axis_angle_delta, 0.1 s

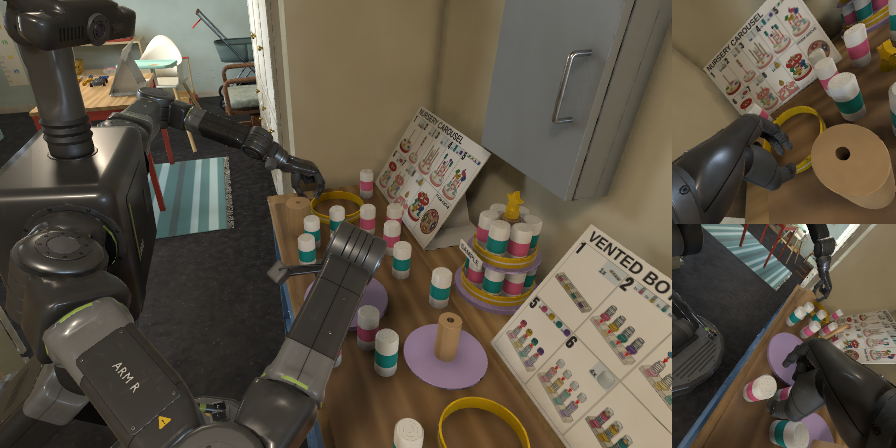R 392 -156 146, 0 0 -100, 0 100 0, 36, tips 15 12 125, 15 82 125, 6 44 75, -10 40 66, -22 40 60. L 465 403 78, 17 -1 -99, -99 0 -17, 19, tips 15 -29 124, 24 -64 125, 6 -64 125, -10 -40 66, -22 -39 60. Base. Camera 277 -700 675, 20 82 -53, 97 -24 -2

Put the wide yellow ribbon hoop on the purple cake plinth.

right position: 0.0 0.0 0.0; gripper: 3.6; thumb: 0.0 0.0 -0.1; index: 0.0 0.0 0.0; middle: 0.0 0.0 0.0; ring: 0.0 0.0 0.1; little: 0.0 0.0 0.0
left position: 0.0 0.0 -3.3; rotation: 0.81 -0.59 -0.02 0.5; gripper: 1.5; thumb: 0.0 -0.3 0.0; index: 0.0 0.4 0.0; middle: 0.0 0.3 0.0; ring: 0.0 0.0 0.0; little: 0.0 0.0 0.0
base: 0.0 0.0 0.0
